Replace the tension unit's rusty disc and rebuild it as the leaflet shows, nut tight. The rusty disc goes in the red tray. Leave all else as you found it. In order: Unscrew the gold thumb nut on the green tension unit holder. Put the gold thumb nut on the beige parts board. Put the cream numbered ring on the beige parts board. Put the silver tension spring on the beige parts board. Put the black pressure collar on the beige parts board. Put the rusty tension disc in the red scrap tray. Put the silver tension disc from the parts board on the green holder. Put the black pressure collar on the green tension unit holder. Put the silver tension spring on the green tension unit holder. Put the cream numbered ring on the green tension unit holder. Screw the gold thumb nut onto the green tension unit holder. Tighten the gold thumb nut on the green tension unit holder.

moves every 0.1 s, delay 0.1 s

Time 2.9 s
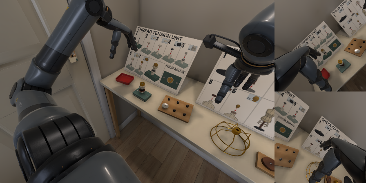C543 R570563319499600500576501566096t517487622i529606624m506607625r482607621e601526229 L485555375500600501424500435096t517513622i529394623m506393625r482393621e413569322

hold
B500500505
B500500519
L499500500 B500500538
R498500501 B500500554
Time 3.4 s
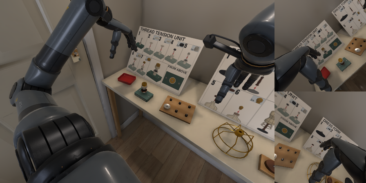C543 R570564319499600500576501566096t517487622i529606624m506607625r482607621e601526227 L485555375500600501424500435096t517513622i529394623m506393625r482393621e414569323

L497500500 B500500563
R498499501 L498500500 B500500564
B500500559
B500500548
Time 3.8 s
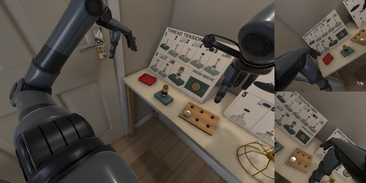C543 R569563319499600500576501566096t517487622i529606624m506607625r482607621e601526226 L485555375500600501424501435096t517513622i529394623m506393625r482393621e415570323

R501500499 B500500532
B500500514
R502500498 L503499499
L503499499
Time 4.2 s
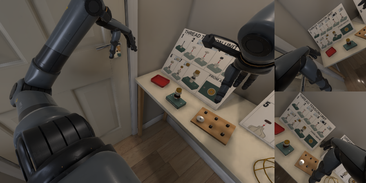C543 R569563319500600500576500566096t517487622i529606624m506607625r482607621e601526229 L485555375500600501424501435096t517513622i529394623m506393625r482393621e413570322

hold
hold
hold
hold
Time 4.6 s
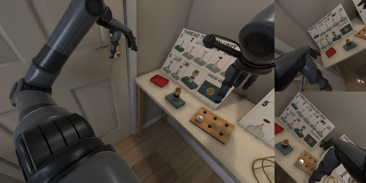C543 R570563318499600500576501566096t517487622i529606624m506607625r482607621e601526229 L485555375500600501424501435096t517513622i529394623m506393625r482393621e413569322

R501500500
hold
hold
hold
Lm500505500r500501500
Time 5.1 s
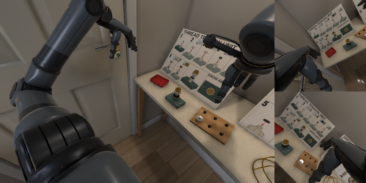C543 R570563319499600500576501566096t517487622i529606624m506607625r482607621e601526229 L485555375500600501424500435096t517513622i529394623m506393625r482393621e413569322

Lm500529496r502518501
Lm500553478r504547491
Li500501500m500553461r505562462
Lm500532457r503545447
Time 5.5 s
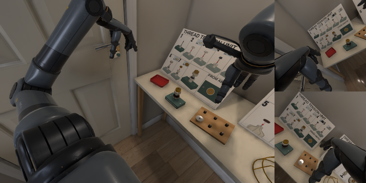C543 R570563319499600500576501566096t517487622i529606624m506607625r482607621e601526229 L485555375500600501424500435081t517513622i529394623m506436612r485428618e413569322

Lm500511472
Lm500501489r500502481
Lm500501496r500500494
R501500500 L501500500500501500500t500498501i499506502
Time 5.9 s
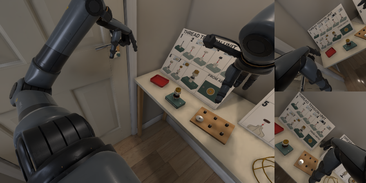C543 R570563319499600500576501566096t517487622i529606624m506607625r482607621e601526229 L485555375500600501424500435071t517513622i529395624m506455576r487460568e413569322

R506500498500501500500 L504501499500506500500t500493502i499513502
R513500496500503500500 L509502497500513500500t500489502i499516499
R518500495500504500500 L516503496500517500500t500489501i499511497
R520500494500504500500 L521505495500518500500t500489498i499509490
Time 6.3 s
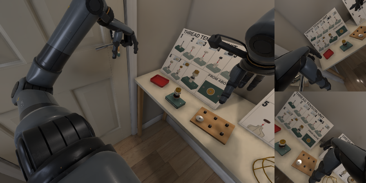C543 R573563318499600500577500563096t517487622i529606624m506607625r482607621e602526227 L488556374500600501416500445055t517504624i527411624m506457575r487460567e414569323

R522500493500505500500 L527507493500519500500t500490493i499511485
R523500493500506500500 L532508492500520500500t500489487i499511488
R525500492500506500500 L534509491500521500500t500489486i499510494
R526500490500506500500 L534510491499522499500t500489490i500503498
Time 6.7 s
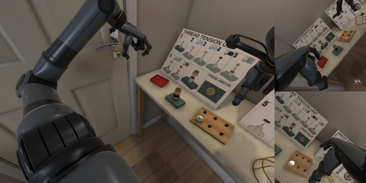C543 R583563315499600500582500557096t517487622i529606624m506607625r482607621e605526222 L501559371499600501404500473033t517489615i527424610m506457575r487460567e417566327

R526500489500506500500 L534510491499523499500t500490495i500505499
R527500488500506500500 L534510491500524499500t500496500i499506498m500500499r500500499e512476512
R528500487500506500500 L535511491500524499500t500500499i500501500m500499500r500500501
R528499487500506500500 L535512491500524500500t500499500i500500501r500500501
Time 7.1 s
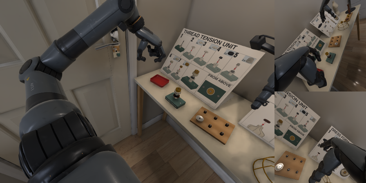C543 R595563309499600500587501549096t517487622i529606624m506607625r482607621e607527216 L516563367500600500400500508020t517480608i526431608m506457574r487460566e422557332

R526499487500506500500 L532512492500523499500t501492498i500507498m500500499r500500499e521478513
R524500486500506500500 L528511493499521499500t500499500i500500501m500500501r500500499e527502518
R523500486499506500500 L529513493499521499500t500498500i500501500m500501500e536522524
R524500486499506500500 L532515493500522499500t499502500i500496501m500500501r500500501
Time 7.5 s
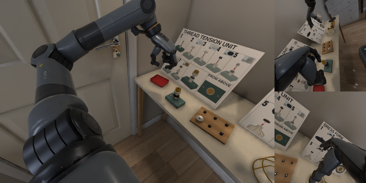C543 R606563303499600501591501541096t517487622i529606623m506607625r482607621e610528209 L529569364499600500409500541016t518477607i526433608m506456575r487460566e432549338

R525500485500507500500 L533516492500523499500i500498500
R524501483500507500500 L532517491500523499500t500501500
R523499483500506500500 L529520492501522500500
R521499484500505500500 L526523493501522500500
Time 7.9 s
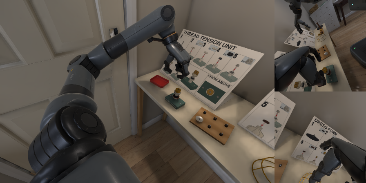C543 R617565296499600500595501532096t517487622i529606623m506607625r482607621e611529202 L543577360500600500428500570018t517478607i526430609m506456575r487460567e451561346

R518499486500505500500 L520523495500520499500
R517500487500505499500 L514522496500519499500
R515500487500504499500 L507518498500518500500
R513500488500504500500 L503512499500516500500
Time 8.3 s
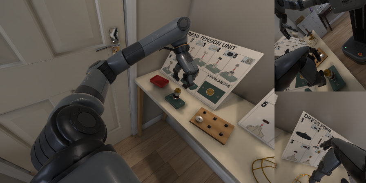C543 R625564290500600501597500524096t517487622i529606623m506607625r482607621e611529196 L551588358500600500453500588018t517478607i526430609m506456575r487460567e465567348

R509499491 L501506500500512500500
L500503500
hold
hold
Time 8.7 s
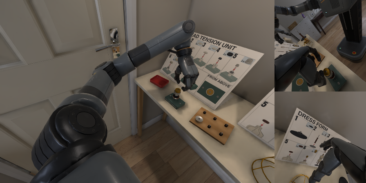C543 R628564287499600501598501522096t517487622i529606623m506607625r482607621e611529193 L552590358500600500466500594018t517478607i526430609m506456575r487460567e471569348

R500500500
L500505503t500499500
L499511505
L499517505
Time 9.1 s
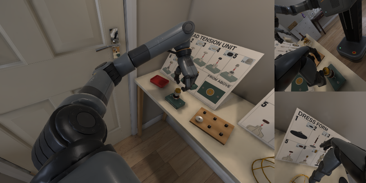C543 R628564287499600501598501522096t517487622i529606623m506607625r482607621e611529193 L552592359500600500465500594018t517477607i526430609m506456575r487460567e471569348

L500520503t500498500i500502500
L500517501t500497499i500503499m500500499r500500499
L500512500t500498500i500502500m500500499r500500499
Lt500497499i500503499
